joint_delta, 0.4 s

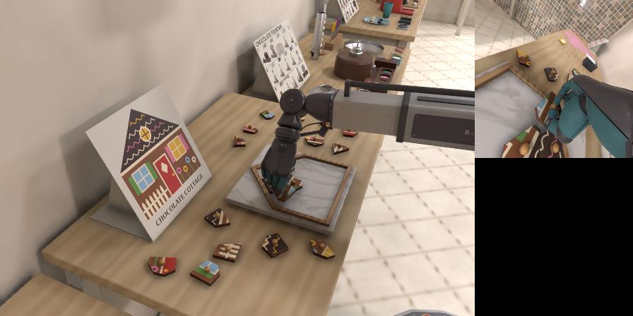R joints -23 84 135 37 -86 -95, 551 334 52, -1 0 -100, -41 91 0, 0, tips 18 36 104, 19 58 104, 7 32 71, -8 28 65, -16 31 56. Torso joints 670. Base. Camera 29 1027 721, 59 -59 -55, -69 -72 4

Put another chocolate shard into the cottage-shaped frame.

R504492504496504492501t500501498i501496498m500500503r500501500l500500504 B500500500
